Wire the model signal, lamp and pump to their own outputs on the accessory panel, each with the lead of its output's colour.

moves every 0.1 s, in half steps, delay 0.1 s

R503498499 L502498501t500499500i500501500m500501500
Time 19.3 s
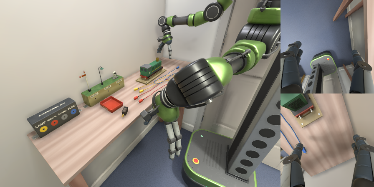C533 R547591529487599503450491586126t500425646i512574647m488574647e615518494 L511592323486599494448498586126t500575645i512426647m488426647e595532365

R509498495502500501500 L505498509499504502500t500491500i500509500m500509500
R519500489505500503500 L508498520498508504500t500488500i500512500m500512500
R541504475510500507500 L515500543497518505500t500489500i500511500m500511500
R564506459515500510500 L523500568496528509500t500489500i500511500m500511500
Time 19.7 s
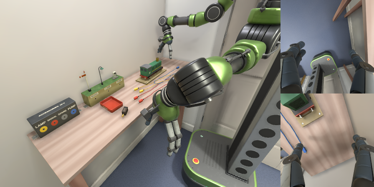C533 R548591528487599505451489586126t500425646i512574647m488574647e616519493 L511592324485599493450498587112t500565646i512436647m488436647e596532366

R583508447521502512500 L529500592495538511500t500489500i500511500m500511500
R596508437524502514500 L533500607493544514500t500489500i500511500m500511500
R604508435524502514500 L534500614491546514500t500489500i500511500m500511500
R606508435523500511500 L533502616491548514500t500489500i500511500m500511500
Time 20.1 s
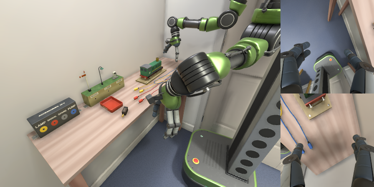C533 R560593520480597516452476585126t500425646i512574647m488574647e633528481 L515592339478597494469499595087t500553646i512449647m488449647e603532372

R609506439519498507500 L531502610492550512500t500489500i500511500m500511500
R610506442513496504500 L530502603494550508500t500489500i500511500m500511500
R611504444509494500500 L529502598494552504500t500489500i500512500m500512500
R610504446506494496500 L529502593495552502500t500488500i500512500m500512500
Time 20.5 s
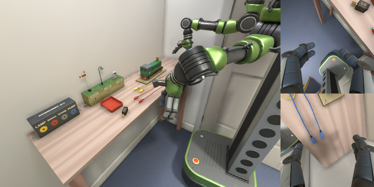C533 R575594512476594525453466582126t500425646i512574647m488574647e654532467 L520592354471596495493502600064t500541646i512460647m488460647e614531377

R612504447503494493500 L526502590495552502500t500488500i500512500m500512500
R612504447503494493500 L527504588495552502500t500491500
R614504448503492493500 L529504587496552503500t500493498i500506499m500506499
R613504450503492493500 L533502584496552503500t500496500i500504500m500504500
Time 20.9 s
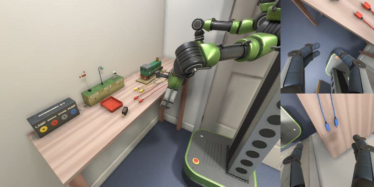C533 R595595502478594527449465578126t500425646i512574647m488574647e670531457 L524593371470595501525507597035t500527646i512474647m488474647e619530375

R613504450503492493500 L539502581497552501500t500494498i500505499m500505499
R611504449502494492500 L543500576498552499500t500488496i500510497m500510497
R611504449502494492500 L550500572500552500500t500497499i500503499m500503499
R611504449502494492500 L553502570500552500500t500494499i500505499m500505499
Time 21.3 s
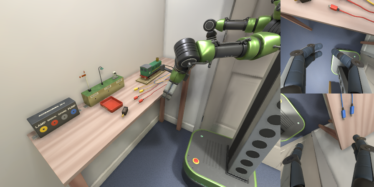C533 R613596494480594528444466576126t500425646i512574647m488574647e685526448 L530593384470595508551509585019t500517643i512481645m488481645e623530372

R608504450503492495500 L555502566500552500500t500506503i500497502m500497502
R605504453503492495500 L552502563502550501500
R589504458503494495500 L543500554502542501500
R568502468 L534500541502532501500
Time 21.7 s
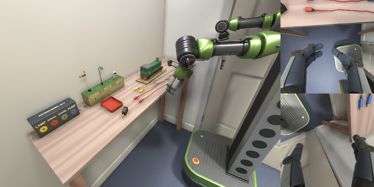C533 R628596487482594528440467573126t500425646i512574647m488574647e698518439 L538594394473595515571509570023t500520645i512481646m488481646e626529369

R543502479502498496500 L521500526502520501500i500499500m500499500
L511500514
hold
L501500503500502500500
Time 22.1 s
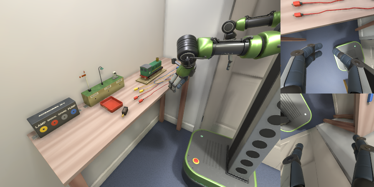C533 R637597483484594529439468572126t500425646i512574647m488574647e704513434 L542594399475595519580509559026t500522646i512479647m488479647e627529367

hold
hold
hold
B502505498
B505512496
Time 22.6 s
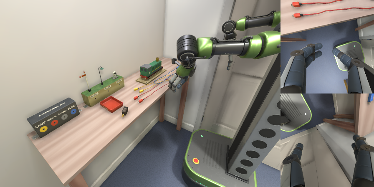C533 R637597483484594529439468572126t500425646i512574647m488574647e704513434 L542594400475595520581510558026t500522646i512479647m488479647e627529367

B509520493
B513528490
B516536487
B519542484
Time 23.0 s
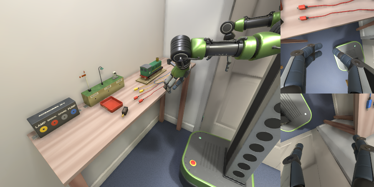C533 R633597478484594529440468573126t500425646i512574647m488574647e698513428 L536593397475595520582510557026t500522646i512479647m488479647e619529362

B522547482
B524552481
B526556479
B527560478
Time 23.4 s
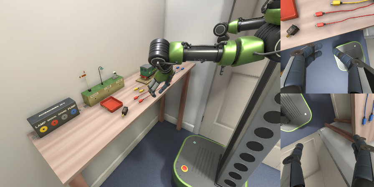C533 R615597464486594530444468577126t500425646i512574647m488574647e680513412 L514594389476595521585510552026t500522646i512479647m488479647e598529351

B529562477
B529563476
B530564476
B529564476
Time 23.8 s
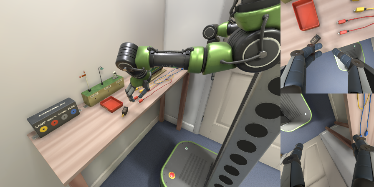C533 R595597449488594531450468580126t500425646i512574647m488574647e656513393 L488594381478595523588509546026t500522646i512479647m488479647e570529337

B528562477
B527558478
B525555480
B523550481
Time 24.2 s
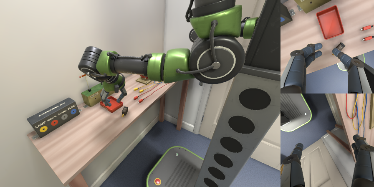C533 R573597436491594532456468584126t500425646i512574647m488574647e631513376 L462594375480595525591509540026t500522646i512479647m488479647e541529326

B521545483
B518539485
B515533488
B511526491
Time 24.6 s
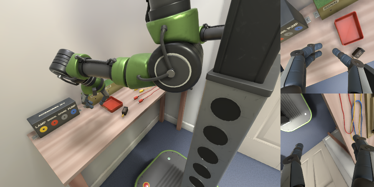C533 R559597428492594532459468585126t500425646i512574647m488574647e611513364 L446594373481595526593509535026t500522646i512479647m488479647e519529319

B508518494
R506500501 B504510496
hold
hold
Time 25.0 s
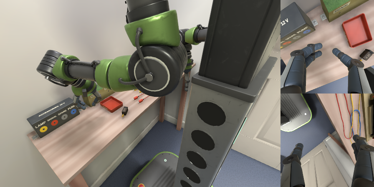C533 R552597424493594532461468586126t500425646i512574647m488574647e603513359 L437594371482595526594509533026t500522646i512479647m488479647e510529316

hold
hold
hold
hold
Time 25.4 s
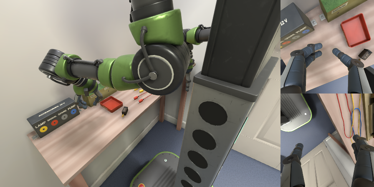C533 R553597425493594532461468586126t500425646i512574647m488574647e603512359 L439594372481595526594510533026t500522646i512479647m488479647e510529316

L507500508500504500500
L520498518499510502500
L542496538498522504500
L559494553498532504500
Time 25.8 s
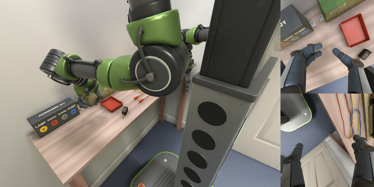C533 R553597424493594532461468586126t500425646i512574647m488574647e603512359 L440594373482595526595510531026t500522646i512479647m488479647e510529315

L572494568498540504500
L579494576497544505500
L584494580497546505500
L587492582497546505500
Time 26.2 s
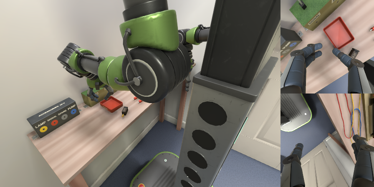C533 R553597424493594532461468586126t500425646i512574647m488574647e603512359 L449593382484595528598513513026t500522646i512479647m488479647e506528310

L587492582498546504500
L588492580498546504500
L587492582498548504500
L588494580496548503500
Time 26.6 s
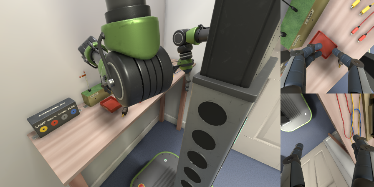C533 R553597424493594532461468586126t500425646i512574647m488574647e603512359 L465592397489595530597516484026t500522646i512479647m488479647e498530308

L586498581496548503500
L584504580494546504500
L580516578489544504500
L577526576487544505500
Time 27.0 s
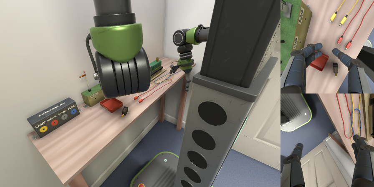C533 R553597424493594532461468586126t500425646i512574647m488574647e603512359 L479592409494595529590518459026t500522646i512479647m488479647e489532316

L573534575484544506500
L571538574482544505500
L568538570483542503500
L564534566484538501500
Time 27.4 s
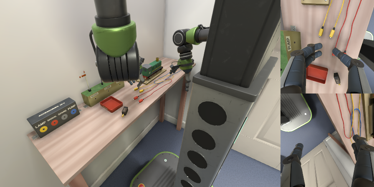C533 R553597425493594532461468586126t500425646i512574647m488574647e603512359 L489597420497597522578516440026t500522646i512479647m488479647e486532333

L551528551487530500500
L537520538491522500500
L524512520495514502500
L511506510497508501500
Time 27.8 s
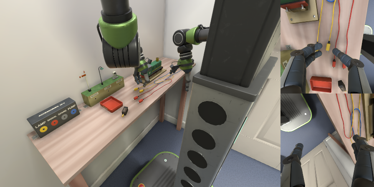C533 R553597425493594532461468586126t500425646i512574647m488574647e603512359 L499602430499599514565511425026t500522646i512479647m488479647e486530349

hold
hold
hold
hold
hold
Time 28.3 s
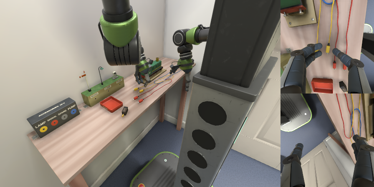C533 R553597425493594532461468586126t500425646i512574647m488574647e603512359 L500603430499599514563511423026t500522646i512479647m488479647e487529352

L497508496496498500500t500498500i500501500m500501500
L495520496488498501500t500494498i500505499m500505499
L493536497481498502500t500498499i500502499m500502499
L493544497479500503500t500494498i500505499m500505499
L495546497481500502500t500499500i500501500m500501500
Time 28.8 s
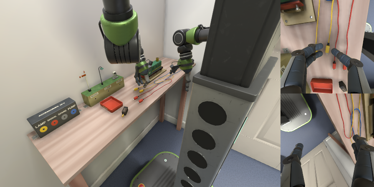C533 R553597425493594532461468586126t500425646i512574647m488574647e603512359 L499606430499600509563507423020t500519645i512482646m488482646e487528355

L496540498486500502500t500496499i500503499m500503499
L499530497t500503502i500499501m500499501
L499520497495500502500t500503501
Li500498501m500498501
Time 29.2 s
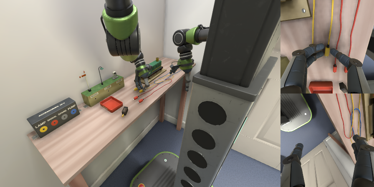C533 R553597425493594532461468586126t500425646i512574647m488574647e603512359 L498612430498600499564501423016t500516644i512484646m488484646e487525364

hold
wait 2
Lt500497501i500503501m500504500
Li500504500m500505500
Lt500496500m500505500
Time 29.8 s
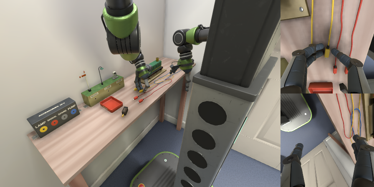C533 R553597425493594532461468586126t500425646i512574647m488574647e603512359 L498614430497600498563501423020t500519645i512483646m488482647e487524365

L499504497t500494500i500505500m500505500
Li500505500m500505500
Lt500495500i500505500m500505500
Lt500500499i500505500m500500499
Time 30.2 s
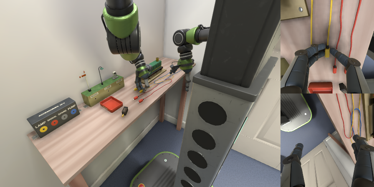C533 R553597425493594532461468586126t500425646i512574647m488574647e603512359 L498613430497600498563500423011t500515646i512487647m488487647e487524365

Lt500500499i500505500
Lt500495498i500502499m500504498
Lt500489497i500504498m500509498
Lt500484494i500507496m500512496
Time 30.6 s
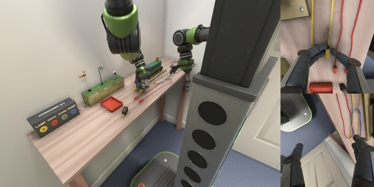C533 R553597425493594532461468586126t500425646i512574647m488574647e603512359 L498613430497600498563500423009t500516646i512492647m488488646e487524365

L500504496500500500500t500484494i500509496m500512496
hold
L499502497
hold
hold
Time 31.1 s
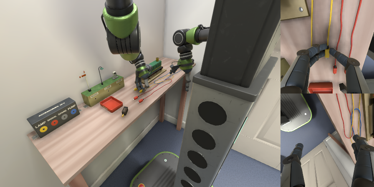C533 R553597425493594532461468586126t500425646i512574647m488574647e603512359 L498614430498600498563500423006t500513645i512491646m488489647e487524365

L499496497503500499500
L499486497507500499500
L498468495514500498500
L498452490521502499500
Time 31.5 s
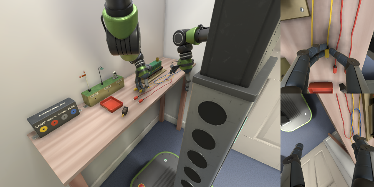C533 R553597425493594532461468586126t500425646i512574647m488574647e603513359 L498613430498600500563501423006t500512645i512491646m488488647e487525364

L496442480527508500500
L494438471531514499500
L493440459534520503500
L490442451538524505500
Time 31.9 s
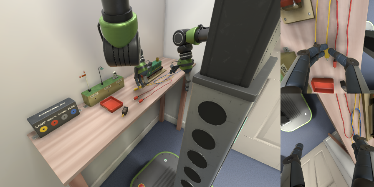C533 R553597425493594532461468586126t500425646i512574647m488574647e603512359 L498605428499599512561511421003t500511645i512493646m488488648e486529351

L489446444539528507500
L487446443538528509500
L485450444536530513500
L480456448532530513500
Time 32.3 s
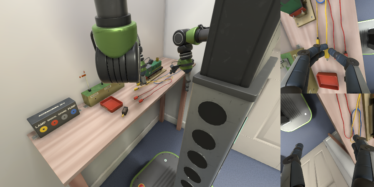C533 R553597425493594532461468586126t500425646i512574647m488574647e603512359 L496595420499594535547532418003t500511645i512493646m488488648e486532331

L471470453524534516500
L462484460514536518500
L453498464505538522500
L447508468498540523500
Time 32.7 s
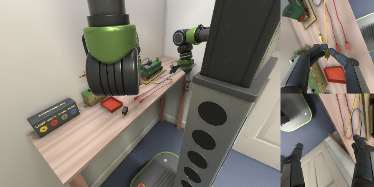C533 R553597424493594532461468586126t500425646i512574647m488574647e603512359 L491590412499588547528546415003t500511645i512493646m488488648e486532316

L443512471495542524500
L440514472493542523500
L441516470493542523500
L441516470493542523500
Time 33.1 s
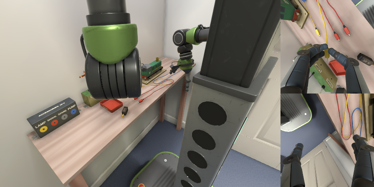C533 R553597425493594532461468586126t500425646i512574647m488574647e603512359 L482592408499589546501546411003t500511645i512493646m488488648e487531312

L442516472491544523500
L445514476490542522500
L451514486486540520500
L460516496480538519500
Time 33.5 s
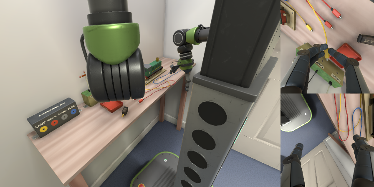C533 R553597424493594532461468586126t500425646i512574647m488574647e603512359 L473594403499591542475540412003t500511645i512493646m488488648e488531311

L469516510474538517500
L475518519471536515500
L480518524468534511500
L483518525467534509500
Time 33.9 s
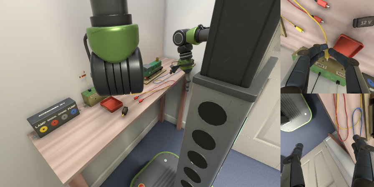C533 R553597424493594532461468586126t500425646i512574647m488574647e603512359 L468597405498596530454525415003t500511645i512493646m488488648e487532317

L483520525466532506500
L482522524467530504500
L480528524470524503500
L479532521475518501500
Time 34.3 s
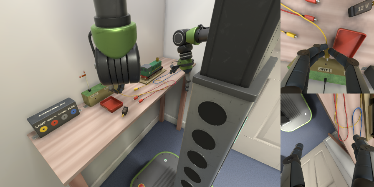C533 R553597425493594532461468586126t500425646i512574647m488574647e603512359 L465601408498599512438508422003t500511645i512493646m488488648e486532329

L483532516480510499500
L488526512487504498500
L493516505
hold
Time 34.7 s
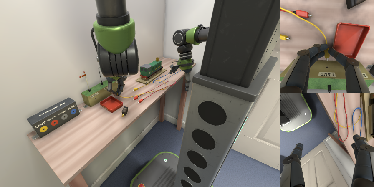C533 R553597425493594532461468586126t500425646i512574647m488574647e603512359 L462606411499600501434500425003t500511645i512493646m488488648e485531340

L498502499
hold
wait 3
L505502504500498500500
L508504511500494500500
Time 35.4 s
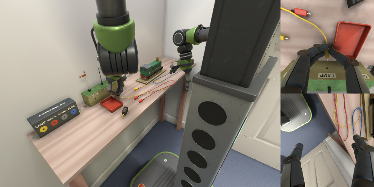C533 R553597425493594532461468586126t500425646i512574647m488574647e603512359 L462607411499600501434500425003t500511645i512493646m488488648e484531341

L515508520502490501500
L518512527502486501500
L521516526502484501500
L517518524502486501500
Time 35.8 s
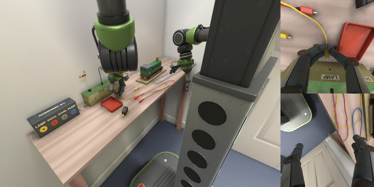C533 R553597425493594532461468586126t500425646i512574647m488574647e603512359 L464608414499600501438500421003t500511645i512493646m488488648e484531344

L514520518502488501500
L509522513
L507520508500494500500
L505516504
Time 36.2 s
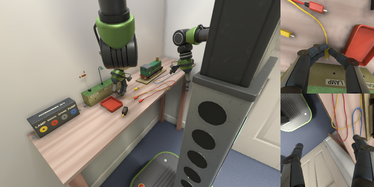C533 R553597425493594532461468586126t500425646i512574647m488574647e603512359 L466611417498600502443500418003t500511645i512493646m488488648e484530349

L503508504
L502506501
hold
hold
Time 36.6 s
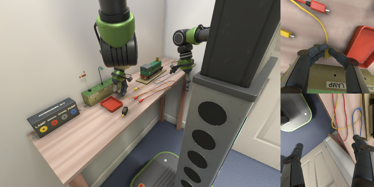C533 R553597424493594532461468586126t500425646i512574647m488574647e603512359 L466612418498600501445500417003t500511645i512493645m488488648e484529351

Lt500491496i500505498m500510496
L500504500t500497499i500502500m500504499
L501500498t500501500i500499500m500499500
L501498498t500502500i500497500m500497500
Lt500502500i500495500m500496500
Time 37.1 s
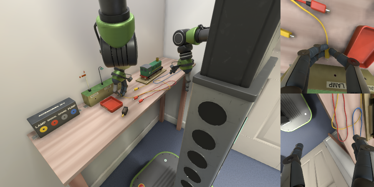C533 R553597424493594532461468586126t500425646i512574647m488574647e603512359 L466612418498600501445500417004t500512645i512494645m488488648e484529351

L501496498t500503500i500494501m500496500
Lt500509500i500489501m500492499
L499496497t500507500i500490501m500494499
Lt500505500i500492501
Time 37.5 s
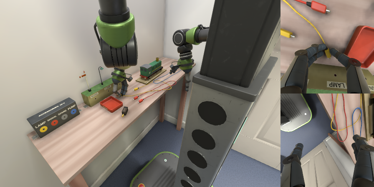C533 R553597425493594532461468586126t500425646i512574647m488574647e603512359 L467612418498600501444500417015t500517645i512487646m488482648e484529350

hold
hold
Lt500501500
hold
Lm500501500
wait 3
